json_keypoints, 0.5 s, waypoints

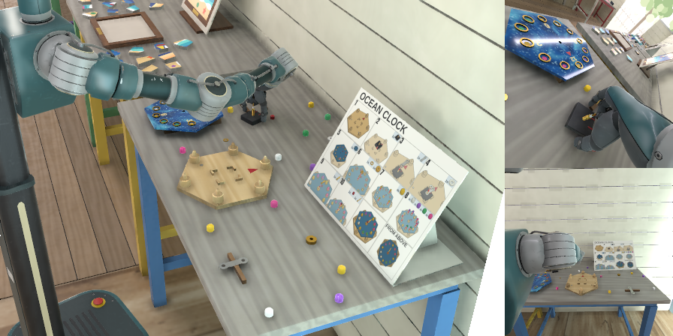R 652 -65 24, 0 0 -100, -10 99 0, 47, tips 15 4 124, 16 89 125, 6 44 75, -10 40 66, -21 39 60. Base. Camera -461 -1565 1049, 50 67 -55, 81 -59 0
{"arm": {"points": [651.3, -64.6, 143.8, 655.2, -98.7, 24.0, 648.4, -31.6, 23.6], "thumb": [15.3, 3.9, 124.5], "index": [15.6, 88.7, 125.3], "middle": [5.9, 43.9, 74.5], "ring": [-10.1, 40.2, 66.5], "little": [-21.3, 39.0, 59.8]}, "base": [0.0, 0.0, 0.000]}

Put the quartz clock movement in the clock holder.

{"arm": {"points": [650.5, -64.4, 138.3, 654.4, -97.9, 18.4, 647.8, -32.1, 18.1], "thumb": [15.3, 5.9, 124.5], "index": [15.6, 85.8, 125.3], "middle": [5.9, 44.0, 74.5], "ring": [-10.1, 40.3, 66.6], "little": [-20.5, 39.0, 59.9]}, "base": [0.0, -0.1, 0.000]}
